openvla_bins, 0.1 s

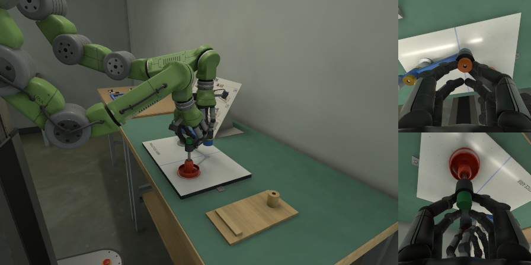R -17 27 804, 17 74 65, -86 -21 46, 19, tips 19 -17 147, 18 18 147, -18 15 146, -18 -14 146. L 19 -21 882, -2 93 38, 28 37 -89, 21, tips 18 19 147, 18 -18 147, -18 -8 144, -18 8 144. Base. Camera 461, 2 -93 -38

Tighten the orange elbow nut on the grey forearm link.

128 128 128 128 128 128 9 128 128 128 128 128 128 128 128 128 128 128 128 128 127 131 127 167 144 13 128 130 128 128 126 129 128 128 128 128 128 128 128 128 128
